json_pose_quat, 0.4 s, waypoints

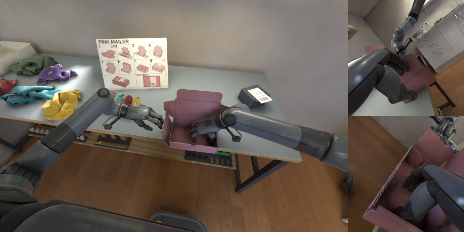R 487 -55 20, 0 3 -100, -4 100 3, 50, tips 17 13 123, 27 80 124, 6 80 124, -16 80 121. L 476 163 88, 2 -60 -80, -2 80 -60, 50, tips 17 -14 124, 27 -80 125, 6 -80 125, -13 -40 67. Base. Head 10 50. Camera 123 14 609, 63 11 -77, 17 -98 0
{"right": {"position": [0.487, -0.055, 0.020], "rotation": [0.003, -0.018, 1.000, 0.016], "gripper": 0.050, "thumb": [0.017, 0.013, 0.123], "index": [0.027, 0.080, 0.124], "middle": [0.006, 0.080, 0.124], "ring": [-0.016, 0.080, 0.121]}, "left": {"position": [0.476, 0.163, 0.088], "rotation": [0.007, -0.012, 0.949, -0.314], "gripper": 0.050, "thumb": [0.017, -0.014, 0.124], "index": [0.027, -0.080, 0.125], "middle": [0.006, -0.080, 0.125], "ring": [-0.013, -0.040, 0.067]}, "base": [0.000, 0.000, 0.000], "head": [0.174, 0.874]}

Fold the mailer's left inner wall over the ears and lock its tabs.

{"right": {"position": [0.487, -0.055, 0.012], "rotation": [0.000, -0.019, 0.999, 0.026], "gripper": 0.048, "thumb": [0.016, 0.015, 0.123], "index": [0.026, 0.079, 0.124], "middle": [0.006, 0.081, 0.124], "ring": [-0.015, 0.080, 0.121]}, "left": {"position": [0.483, 0.098, 0.083], "rotation": [0.006, -0.016, 0.955, -0.297], "ring": [-0.013, -0.040, 0.066]}, "base": [0.000, 0.000, 0.002], "head": [0.185, 0.875]}
